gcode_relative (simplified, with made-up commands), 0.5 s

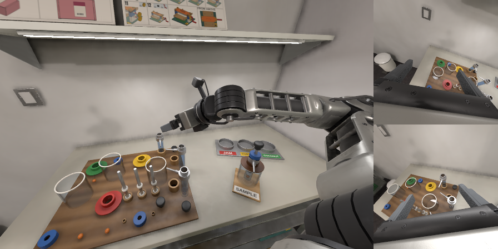R 454 -240 1168, 82 17 -55, 20 -98 0, 110. L 450 246 1309, 82 -17 -54, -20 -98 1, 110. Base. Head -34 29. Camera 115 -51 1370, 73 -49 -48, -55 -83 0

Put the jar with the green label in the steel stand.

T1 G91 G1 X62.4 Y76.8 Z-39.3 A-1.5 B7.4 C-0.9 S110.0
